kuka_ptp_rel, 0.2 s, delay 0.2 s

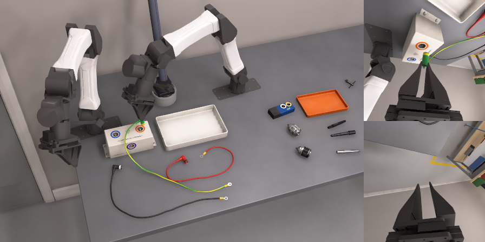R joints -29 -18 109 54 88 34, 330 -417 189, 51 -25 -82, 80 50 34, 24. L joints 79 21 82 44 100 -3, 179 -150 131, 27 -50 -82, 96 24 16, 12. Camera 1168 -429 1273, -61 27 -75, 38 93 2

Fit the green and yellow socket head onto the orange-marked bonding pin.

R: PTP_REL {A1 0.00, A2 0.00, A3 0.11, A4 -0.06, A5 0.02, A6 0.00}
L: PTP_REL {A1 -1.50, A2 -0.40, A3 0.58, A4 -0.13, A5 -1.84, A6 1.25}
L: GRIP(2.3)
